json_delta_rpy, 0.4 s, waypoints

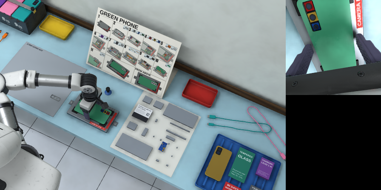R 646 -29 36, 0 0 -100, -100 -1 0, 82. Base. Camera -30 -568 1627, 46 20 -86, 46 -89 4

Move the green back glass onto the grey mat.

{"arm": {"position": {"x": 0.0, "y": 0.0, "z": -2.0}}}
